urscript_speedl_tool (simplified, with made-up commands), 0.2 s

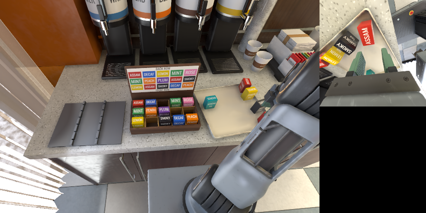R 467 529 383, -1 100 1, -20 0 -98, 43. Base. Head -4 53. Camera 646, 0 80 60, 100 0 0

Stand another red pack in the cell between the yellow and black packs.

speedl(in_tool([0.122, -0.030, 0.039, 0.00, 0.00, 0.00]), a=5)
rq_move(138)
set_base([0.000, 0.000, 0.00])
set_head([0.00, 0.00])
